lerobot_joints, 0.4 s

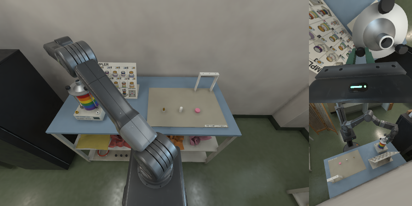R joints -49 65 30 0 85 170, 588 502 1036, 0 0 -100, -86 52 0, 27. Torso joints 533. Base. Head 1 49. Camera -90 5 1571, 65 1 -76, 2 -100 0
{"j1.pos": -48.6, "j2.pos": 65.0, "j3.pos": 29.7, "j4.pos": 0.0, "j5.pos": 85.3, "j6.pos": 169.7, "grip.pos": 24, "t1.pos": 533.0, "forward.pos": 0.0, "left.pos": 0.0, "turn_left.pos": 0.0, "pan.pos": 1.0, "tilt.pos": 49.2}

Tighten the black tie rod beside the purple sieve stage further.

{"j1.pos": -48.6, "j2.pos": 64.9, "j3.pos": 29.7, "j4.pos": 0.0, "j5.pos": 85.3, "j6.pos": 170.2, "grip.pos": 34, "t1.pos": 533.0, "forward.pos": 0.0, "left.pos": 0.0, "turn_left.pos": 0.0, "pan.pos": 0.9, "tilt.pos": 49.2}
